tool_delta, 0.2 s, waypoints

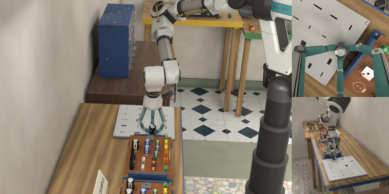R 50 1002 1672, 2 96 28, -5 28 -96, 22, tips 0 -16 197, 13 13 199, -15 8 199. Base. Camera 1033, 1 45 89, 100 -2 0

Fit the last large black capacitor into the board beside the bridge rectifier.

R500508493522499500532t500537483i453468469m549472469 B500500500
